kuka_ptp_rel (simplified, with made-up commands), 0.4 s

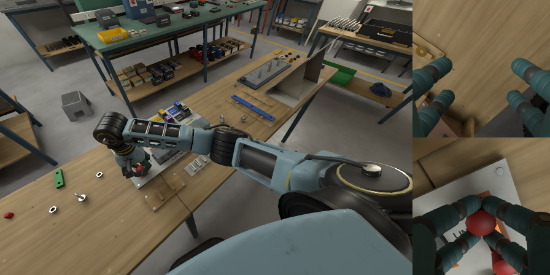R joints 57 -1 -64 73 -130 102 160, 470 53 929, 0 0 -100, 14 99 0, 0, tips 19 -7 130, 19 8 129, -19 9 129, -19 -8 130. L joints 115 100 -103 127 -87 101 -100, 333 401 1068, 0 -1 -100, -60 -80 1, 54, tips 18 36 131, 19 -35 131, -19 -36 131, -19 35 131. Torso joints 755. Base. Head -28 51. Camera 120 -33 1449, 55 -30 -78, -47 -88 0

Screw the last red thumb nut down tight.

R: PTP_REL {A1 0.98, A2 0.32, A3 -1.33, A4 -0.09, A5 1.58, A6 -0.62, A7 -8.57}
R: GRIP(4.2)
R: SET_thumb({thumb_x 0.0, thumb_y -9.8, thumb_z 2.8})
R: SET_index({index_x 0.0, index_y 12.3, index_z 3.8})
R: SET_middle({middle_x 0.0, middle_y 11.9, middle_z 3.7})
R: SET_ring({ring_x 0.0, ring_y -12.3, ring_z 4.0})
L: GRIP(54.5)
